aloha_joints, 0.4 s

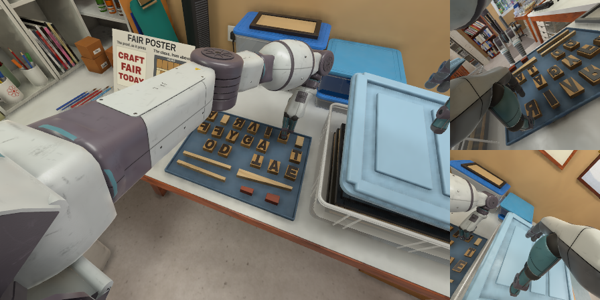R joints 92 49 -54 124 58 -99 60, 651 -168 1199, 0 0 -100, 100 0 0, 119, tips 21 -14 152, 30 130 154, 6 130 155. L joints 94 10 -91 37 105 -109 -146, 782 106 857, -3 0 -100, 99 10 -3, 37, tips 21 -19 153, 21 -98 155, 8 -54 93. Torso joints 504. Camera 164 37 1465, 52 30 -80, 50 -87 0
[1.647, 0.180, -1.583, 0.643, 1.827, -1.894, -2.544, 0.31, 0.021, -0.019, 0.153, 0.021, -0.098, 0.155, 0.008, -0.054, 0.093, 1.604, 0.862, -0.935, 2.158, 1.008, -1.735, 1.054, 1.00, 0.021, -0.014, 0.152, 0.030, 0.130, 0.154, 0.006, 0.130, 0.155, 0.504]

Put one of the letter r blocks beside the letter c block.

[1.624, 0.190, -1.580, 0.665, 1.805, -1.857, -2.541, 0.31, 0.021, -0.018, 0.153, 0.021, -0.098, 0.155, 0.008, -0.054, 0.093, 1.604, 0.861, -0.935, 2.158, 1.007, -1.735, 1.054, 1.00, 0.021, -0.014, 0.152, 0.030, 0.130, 0.154, 0.006, 0.130, 0.155, 0.504]
